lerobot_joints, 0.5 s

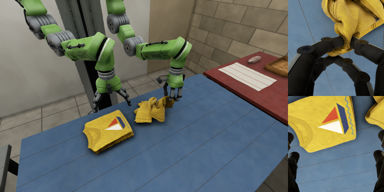R joints -34 17 48 43 127 138 71, 511 90 194, 0 0 -100, 0 100 0, 126, tips 18 -74 147, 18 74 147, -18 74 147, -18 -74 147. L joints 25 3 44 65 53 -136 27, 515 386 156, 9 0 -100, -100 0 -9, 1, tips 18 23 145, 18 6 142, -18 -7 148, -18 2 147. Torso joints 799. Base. Camera 939 98 612, -71 23 -67, 29 96 2
{"right_j1.pos": -33.7, "right_j2.pos": 16.9, "right_j3.pos": 47.7, "right_j4.pos": 43.3, "right_j5.pos": 127.3, "right_j6.pos": 138.3, "right_j7.pos": 71.0, "right_grip.pos": 100, "right_thumb_x.pos": 18.4, "right_thumb_y.pos": -73.8, "right_thumb_z.pos": 146.7, "right_index_x.pos": 18.4, "right_index_y.pos": 73.6, "right_index_z.pos": 146.7, "right_middle_x.pos": -18.4, "right_middle_y.pos": 73.6, "right_middle_z.pos": 146.7, "right_ring_x.pos": -18.4, "right_ring_y.pos": -73.6, "right_ring_z.pos": 146.7, "left_j1.pos": 24.5, "left_j2.pos": 2.7, "left_j3.pos": 43.9, "left_j4.pos": 64.9, "left_j5.pos": 53.0, "left_j6.pos": -135.7, "left_j7.pos": 26.9, "left_grip.pos": 1, "left_thumb_x.pos": 18.5, "left_thumb_y.pos": 22.7, "left_thumb_z.pos": 144.9, "left_index_x.pos": 18.4, "left_index_y.pos": 6.1, "left_index_z.pos": 142.3, "left_middle_x.pos": -18.4, "left_middle_y.pos": -7.1, "left_middle_z.pos": 147.8, "left_ring_x.pos": -18.4, "left_ring_y.pos": 1.7, "left_ring_z.pos": 146.5, "t1.pos": 799.5, "forward.pos": 0.0, "left.pos": 0.0, "turn_left.pos": 0.0}

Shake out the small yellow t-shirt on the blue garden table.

{"right_j1.pos": -33.7, "right_j2.pos": 17.0, "right_j3.pos": 47.6, "right_j4.pos": 43.4, "right_j5.pos": 127.3, "right_j6.pos": 138.3, "right_j7.pos": 71.0, "right_grip.pos": 100, "right_thumb_x.pos": 18.4, "right_thumb_y.pos": -73.8, "right_thumb_z.pos": 146.7, "right_index_x.pos": 18.4, "right_index_y.pos": 73.6, "right_index_z.pos": 146.7, "right_middle_x.pos": -18.4, "right_middle_y.pos": 73.6, "right_middle_z.pos": 146.7, "right_ring_x.pos": -18.4, "right_ring_y.pos": -73.6, "right_ring_z.pos": 146.7, "left_j1.pos": 28.8, "left_j2.pos": -2.5, "left_j3.pos": 59.4, "left_j4.pos": 65.8, "left_j5.pos": 64.6, "left_j6.pos": -145.8, "left_j7.pos": 32.4, "left_grip.pos": 0, "left_thumb_x.pos": 18.5, "left_thumb_y.pos": -3.1, "left_thumb_z.pos": 133.8, "left_index_x.pos": 18.4, "left_index_y.pos": 36.1, "left_index_z.pos": 117.3, "left_middle_x.pos": -18.4, "left_middle_y.pos": 37.9, "left_middle_z.pos": 113.7, "left_ring_x.pos": -18.4, "left_ring_y.pos": -38.5, "left_ring_z.pos": 114.5, "t1.pos": 799.6, "forward.pos": 0.0, "left.pos": 0.0, "turn_left.pos": 0.0}
